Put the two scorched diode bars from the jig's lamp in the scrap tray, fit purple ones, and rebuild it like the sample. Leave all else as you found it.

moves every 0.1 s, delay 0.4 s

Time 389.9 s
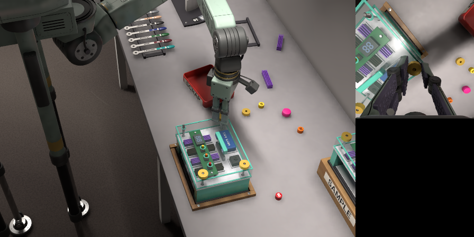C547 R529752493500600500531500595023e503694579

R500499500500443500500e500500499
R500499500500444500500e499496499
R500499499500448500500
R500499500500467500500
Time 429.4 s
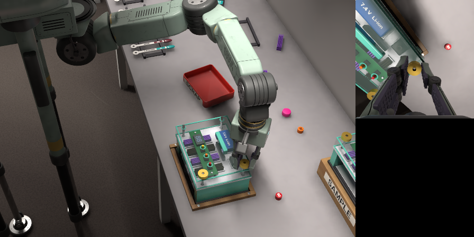C547 R541752452500600500596500472023e515701538

R500499500500444500500
R500499500500444500500
R500499500500444500500e500500499
R500499500500444500500
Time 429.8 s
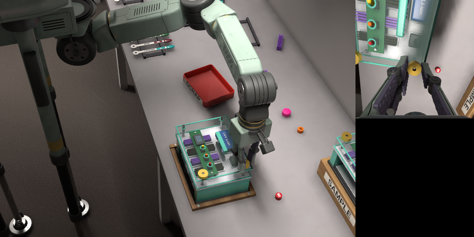C547 R541752452500600500590500543023e514696538

R500499500500443500500e499497499
R500499500500444500500e502504499
R500499500500443500500
R500499500500444500500
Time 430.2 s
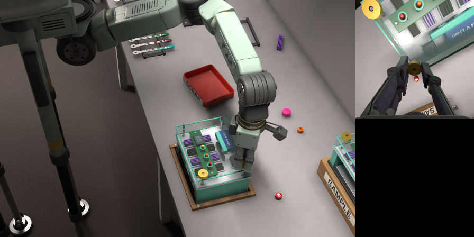C547 R540752452500600500520500598023e513694538

R500499500500444500500e501501499
R500500500500444500500
R501501500500456500500
R500498500501479500500
